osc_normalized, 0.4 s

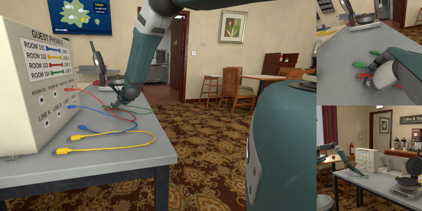R 796 -219 793, 69 33 -64, 42 -91 0, 0, tips 15 38 123, 17 61 125, 7 44 65. Base. Camera 153 235 1023, 56 -78 -28, -81 -59 0

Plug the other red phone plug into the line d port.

[-0.002, 0.003, 0.002, 0.000, 0.000, 0.000, 0.62, -0.003, -0.100, 0.017, -0.017, 0.075, 0.015, -0.006, 0.000, 0.029, 0.000, 0.000, 0.000]
